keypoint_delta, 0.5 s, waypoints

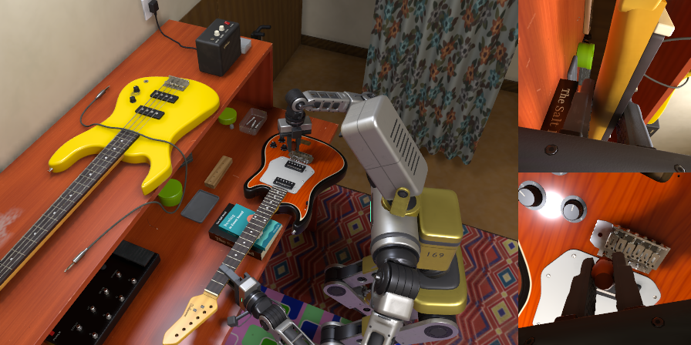R 88 1266 1304, -3 100 -5, 99 4 16, 17. L -140 1283 800, -68 1 73, 3 -100 5, 22. Base. Camera 1368, -2 73 68, 100 3 0

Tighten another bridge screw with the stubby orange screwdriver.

R503503497524503533480498469 L500504500499522498501478501 B500500500
